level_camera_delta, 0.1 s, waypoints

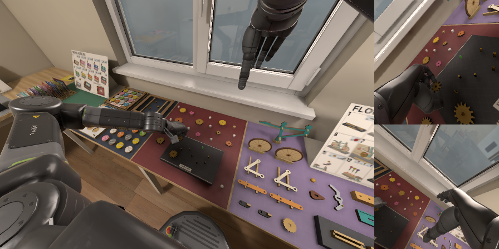R 138 144 300, 0 100 0, 40 0 92, 96, tips 15 -12 123, 21 106 124, 4 106 125, -13 107 122, -28 104 102. L -54 529 378, 0 100 0, -71 0 -70, 14, tips 18 -27 106, 18 -67 108, 6 -45 65, -10 -42 57, -22 -41 52. Camera 576, -2 74 67, 100 3 0

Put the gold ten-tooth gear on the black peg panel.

R499500500500500500500 L533503468500501500486t500496499i501503498m500500500r501501501l501501501
